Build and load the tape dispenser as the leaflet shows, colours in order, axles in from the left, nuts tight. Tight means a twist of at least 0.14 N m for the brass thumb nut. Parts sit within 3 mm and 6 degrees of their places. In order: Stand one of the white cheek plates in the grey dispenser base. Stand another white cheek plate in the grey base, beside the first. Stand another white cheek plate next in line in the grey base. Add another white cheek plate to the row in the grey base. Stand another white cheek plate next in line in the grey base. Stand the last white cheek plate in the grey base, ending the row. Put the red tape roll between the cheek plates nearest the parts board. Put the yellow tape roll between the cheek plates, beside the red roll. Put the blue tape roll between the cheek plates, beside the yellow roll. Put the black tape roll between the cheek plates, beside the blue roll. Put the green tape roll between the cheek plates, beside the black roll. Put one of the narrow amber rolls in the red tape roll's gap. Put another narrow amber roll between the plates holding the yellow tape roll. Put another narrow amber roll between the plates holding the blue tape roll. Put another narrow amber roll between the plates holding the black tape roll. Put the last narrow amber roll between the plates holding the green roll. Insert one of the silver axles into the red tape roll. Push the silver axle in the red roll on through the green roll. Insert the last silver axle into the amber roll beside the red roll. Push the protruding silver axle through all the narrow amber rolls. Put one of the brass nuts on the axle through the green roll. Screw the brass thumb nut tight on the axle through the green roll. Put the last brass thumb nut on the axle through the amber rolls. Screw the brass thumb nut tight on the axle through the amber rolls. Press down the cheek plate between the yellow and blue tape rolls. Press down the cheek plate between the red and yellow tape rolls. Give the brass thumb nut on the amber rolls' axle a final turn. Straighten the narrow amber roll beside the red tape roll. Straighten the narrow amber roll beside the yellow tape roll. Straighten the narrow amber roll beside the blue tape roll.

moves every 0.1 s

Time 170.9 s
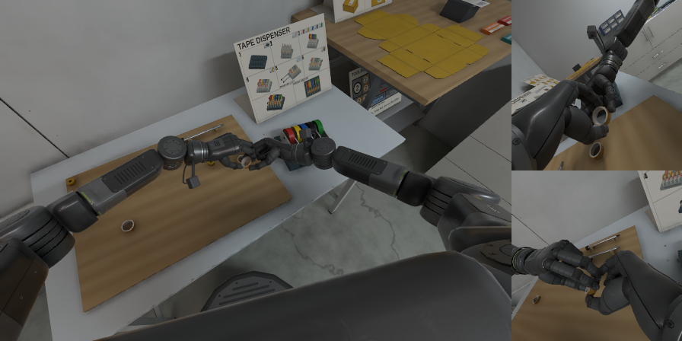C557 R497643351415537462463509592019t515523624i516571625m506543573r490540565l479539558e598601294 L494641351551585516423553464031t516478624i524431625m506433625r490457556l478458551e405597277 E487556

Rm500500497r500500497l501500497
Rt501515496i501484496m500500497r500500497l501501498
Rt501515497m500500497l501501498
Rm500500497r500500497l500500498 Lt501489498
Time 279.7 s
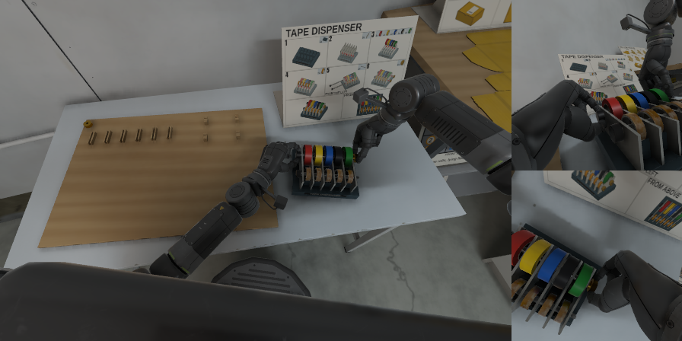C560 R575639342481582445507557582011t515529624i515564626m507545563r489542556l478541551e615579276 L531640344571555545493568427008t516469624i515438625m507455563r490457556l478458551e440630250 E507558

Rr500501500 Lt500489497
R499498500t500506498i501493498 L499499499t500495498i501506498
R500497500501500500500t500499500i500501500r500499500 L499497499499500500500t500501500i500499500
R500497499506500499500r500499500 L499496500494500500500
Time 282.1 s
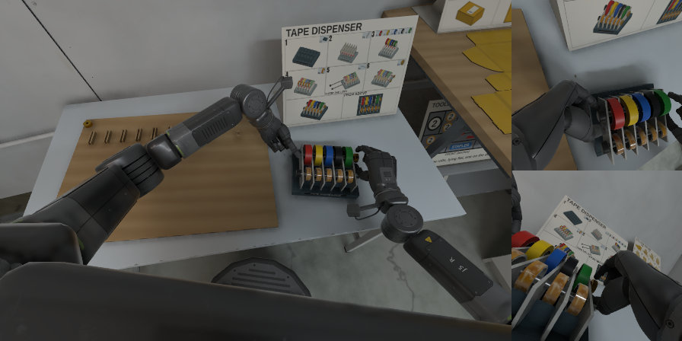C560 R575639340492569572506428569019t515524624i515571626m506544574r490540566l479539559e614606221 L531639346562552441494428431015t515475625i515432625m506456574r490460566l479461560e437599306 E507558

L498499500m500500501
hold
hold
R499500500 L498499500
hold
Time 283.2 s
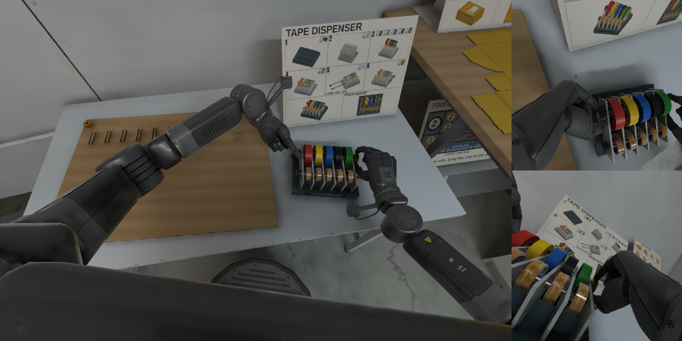C560 R575639340492569572506428569013t515527624i515566625m506544574r490540566l479539559e614606221 L531640346562552441494428430009t515470625i515436626m506456574r490460566l479461560e437599306 E507558

Rt500504500i500501500 Lt500499500i500505500
R499498500498500500500t500503499i500497499 L500500499502500500500t500495498i500503499
R499498501493500500500t500508498i501491497m500500497r500500498l500500498 L500499499508500499500t501489497i501508498m500500498r500500499l500500498
R499496503487500501500t501512497i502485496r500500497 L499498498515500499500t501483495i502512496m500500497r500500497l501500497
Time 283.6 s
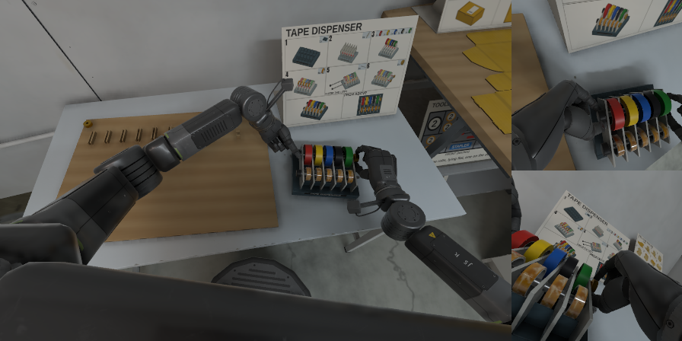C560 R575639340492574567507433574012t515527624i515565625m506544573r490540565l479539558e616604223 L531640346563556445494434425008t515470625i515437626m506456573r490460565l478461559e436600306 E507558

R499496504480500502500m500500497l501500497e528465533 L498498497522500498500t501483495i502514495m500500497
R499496503476500502500t502514496m500500497r500500497e527461537 L499498497526500498500m500500497r500500497l501499497
R500497503474500501500t502515496m500500497r500500497l501501498e521463537 L499498496529500498500t501485495m500500497r500500497
R500498503472500502500m500500497l500500498 L499498496530500497500m500500497l500500498
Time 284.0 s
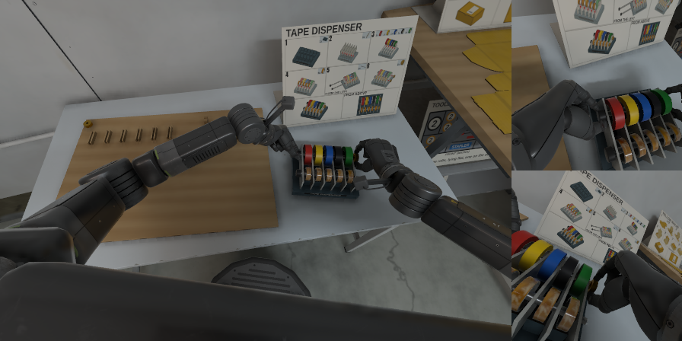C560 R575639341490591539508462592011t515528624i515564625m507544569r490540561l479540555e626590237 L531640345564570470492466406007t516468624i515437625m506456569r490460561l479460555e429604301 E507558

R500498504471500502500m500500497r500500497l500500498 L499498495531500497500m500500497r500500497l500500498
R500498505470500503500 L499499495533499497500
R500499506467500503500m500500497r500501497l500501498 L499499495536499496500t500486496m500500497r500499497l500499498
R500500506465500503500 L499499495538500496500
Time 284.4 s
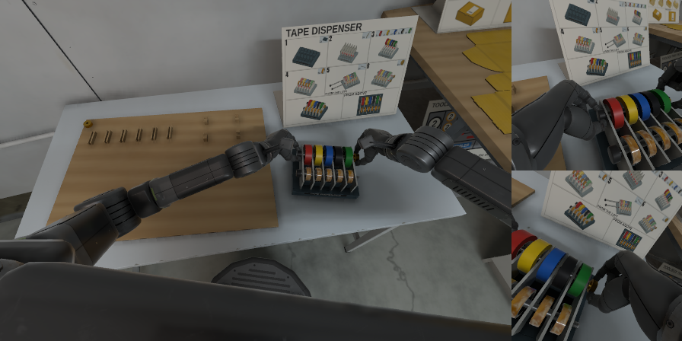C560 R576639341486599496509505599011t515528624i515564625m507544566r490541558l478540553e627582253 L531639345568573505492514401007t516468624i515437625m506456566r490459558l479460553e424613289 E507558

R499500506466499503500m500500497r500501498l500501498 L499500495537500497500m500500497l500499498
R499500505470500503500 L499501496534499497500m500500497r500499498
R499500504473500502500 L499501497530499497500
R499500503477500502500m500501499r500501499l500501499 L499501496525499498500
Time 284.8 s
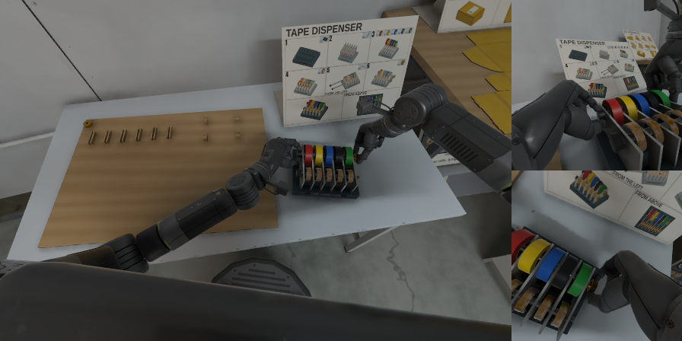C560 R576639342483588455507546588011t515528624i515564625m507544564r490541557l478541551e619581269 L531639344570561537493557418007t515468624i515437625m507456563r490458556l478459551e429625267 E507558

R498500502483500501500 L499501497520500498500m500499500r499498499l500499499
R499500501490500500500 L499502498512500499500
R499499500496500500500r499501499
L499499499
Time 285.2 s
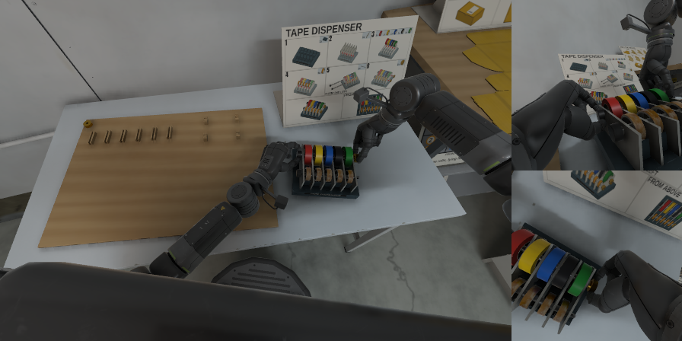C560 R575639342482581445507557582011t515528624i515565625m507545563r490542556l478542551e614581276 L531640344571554545494568427007t515468624i515437625m507455563r490457555l478458550e440630250 E507558

Lt499488496i502513496
Lt499492498i501509498
Lt499493498
Lr500500501l500500501
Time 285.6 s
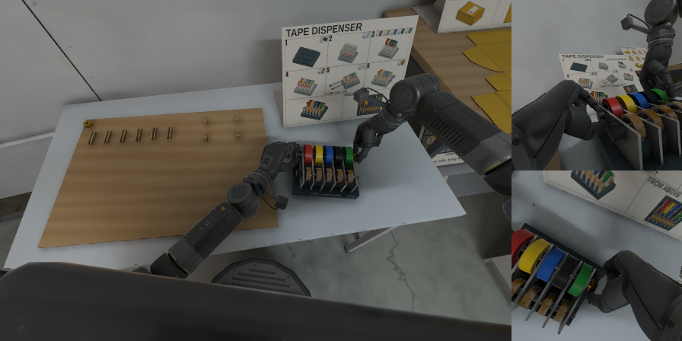C560 R575639342482581445507557582011t515528624i515565625m507545563r489543556l478542551e614581276 L531640344571554545494568427008t515468624i515436626m507455563r490457555l478458550e440630250 E507558

L500499499
hold
L500499499
Lt499494499i501508498l501501500
Lm500500501r500501501
Rt501508498i501492498 Lt500496499i501505499
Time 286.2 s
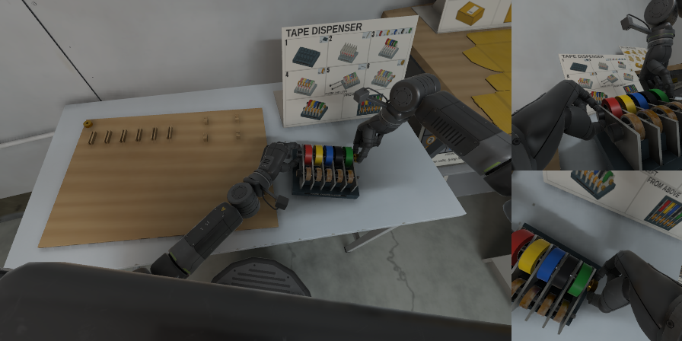C560 R576639342482581445507557582011t515528624i515565625m507545563r489543556l478542551e614581276 L532640344571554545494568427008t514468624i515436626m507455563r490457557l478459551e440630250 E507558

R499498500t500501500i500499500 L499498499t500499500i500501500m500501500r500499500l500499500
R499497500502500500500t500499500i500501500 L499496499498500500500t501501500i500499500m500500499r500499499
R499497499507500499500t500498500i500501500 L499496501492500500500t501502500i500499500
R499497497514500499500t500498500i500502500 L499496502485500500500t501502500i500498500e462484554
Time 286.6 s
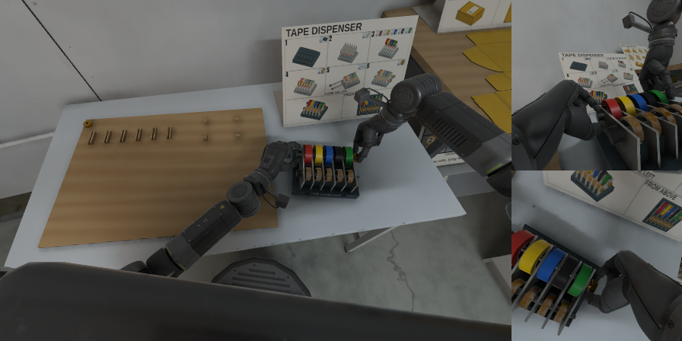C560 R575639342482584449507553584014t515527624i515566625m507545563r489543556l478542551e615580275 L532639344571556542494565424010t514471625i515435626m507455563r490457557l478458551e435629256 E507558

R499498496521500498500t500498500 L498498503477500502500t501502500i500497500e463475565
R500498494526500498500 L498498504471500503500t501503500i500497500
R499498493530500498500i500501500m500499504r500500503l500499503 L499498504467500503500
R499498492533500498500t500499500i500501500m500499506r500499503 L500498504464501503500m500501504r500501502l500501501
